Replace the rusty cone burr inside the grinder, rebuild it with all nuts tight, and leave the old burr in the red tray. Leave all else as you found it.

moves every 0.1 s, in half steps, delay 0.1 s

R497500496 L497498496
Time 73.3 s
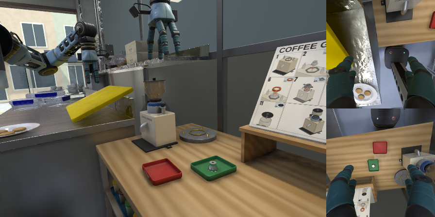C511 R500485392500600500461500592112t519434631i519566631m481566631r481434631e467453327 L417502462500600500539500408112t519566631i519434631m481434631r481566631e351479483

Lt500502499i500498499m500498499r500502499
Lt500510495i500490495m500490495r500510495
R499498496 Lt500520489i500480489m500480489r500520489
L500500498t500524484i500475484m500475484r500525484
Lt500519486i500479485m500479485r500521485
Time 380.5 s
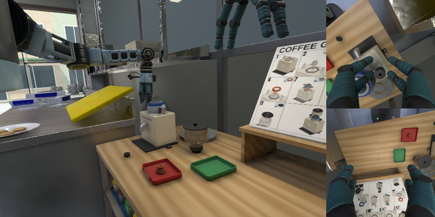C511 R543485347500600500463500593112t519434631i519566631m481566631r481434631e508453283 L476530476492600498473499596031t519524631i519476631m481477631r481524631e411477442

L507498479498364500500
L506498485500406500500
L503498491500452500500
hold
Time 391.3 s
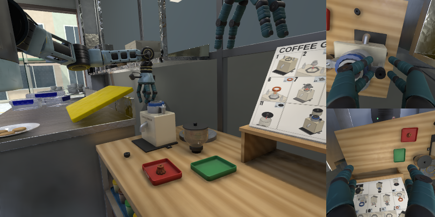C511 R543485347500600500463500593112t519434631i519566631m481566631r481434631e508453283 L477531474494600494429500571031t519524631i519476631m481477631r481523631e412478442

hold
hold
L497498496500502500500t500493500i500506500m500506500r500495500
L497498496500506500500t500496499i500504499m500505499r500497500
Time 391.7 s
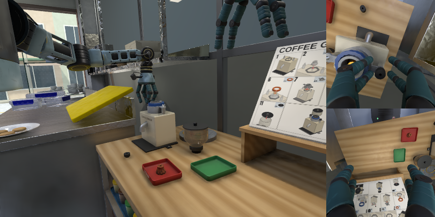C511 R543485347500600500463500593112t519434631i519566631m481566631r481434631e508453283 L477531474494600494429500570026t519521631i519478631m481478631r481522631e411478442

L498498498500510500500t500487496i500519494m500519493r500482494
L498498498500516500500t500494500i500505500m500503500r500496500
L496498501500534500500t500497501m500499500r500502501
L495496505502554500500t500499502i500499503
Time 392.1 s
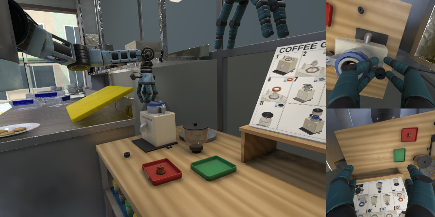C511 R543485347500600500463500593112t519434631i519566631m481566631r481434631e508453283 L477531474494600494436500577011t519514631i519487630m481480631r481520631e412478442

L493498509502580500500t500494497i500509496m500514495r500487495
L494498511500600500500t500482490i500528485m500531485r500469485
L494498513500612500500t500474484i500538473m500543473r500458473
L496496515500616500500i500530477
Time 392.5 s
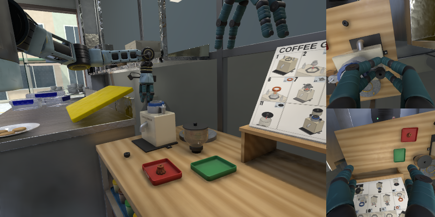C511 R544485347500600500463500593112t519434631i519566631m481566631r481434631e508453283 L476531476492600498485500599000t519506627i519496626m481483630r481517630e412477442

L498496514502616500500t500486492i500521485m500535480r500466480
L502496514502618500500t500492496i500513492m500527487r500474488
L504496513502618500500t500499499i500504497m500519493r500483493
L508496511502618500500t500505502i500495502m500509498r500492498
